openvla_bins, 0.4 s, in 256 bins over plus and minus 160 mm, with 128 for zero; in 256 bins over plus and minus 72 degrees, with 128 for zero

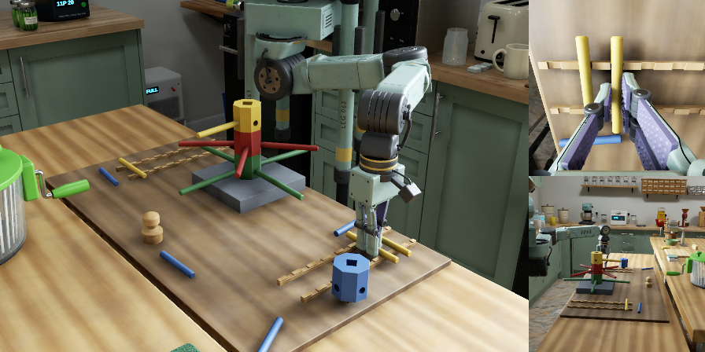R 194 118 1114, 0 91 42, -78 27 -57, 11. Base. Camera 621, -1 -90 -43

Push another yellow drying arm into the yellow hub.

123 108 125 128 128 128 15 128 128 128
